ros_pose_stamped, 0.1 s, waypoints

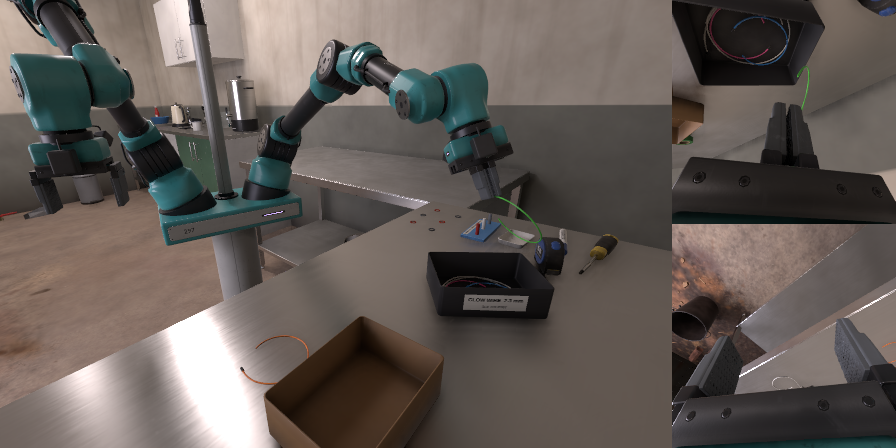R 551 -328 203, 0 0 -100, 20 98 0, 94. L 886 295 192, 46 5 -89, 46 84 28, 2. Camera 1243 -208 363, -82 44 -37, 49 87 -4
right_pose: {position: {x: 0.5511, y: -0.3276, z: 0.2028}, orientation: {x: -0.100, y: -0.995, z: 0.001, w: 0.000}}
right_gripper: {position: 0.0940}
left_pose: {position: {x: 0.8864, y: 0.2949, z: 0.1916}, orientation: {x: 0.270, y: 0.933, z: 0.088, w: 0.222}}
left_gripper: {position: 0.0024}

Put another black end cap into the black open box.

right_pose: {position: {x: 0.5515, y: -0.3278, z: 0.2025}, orientation: {x: -0.096, y: -0.995, z: 0.002, w: 0.000}}
left_pose: {position: {x: 0.8905, y: 0.3002, z: 0.1295}, orientation: {x: 0.271, y: 0.941, z: 0.071, w: 0.188}}
left_gripper: {position: 0.0000}
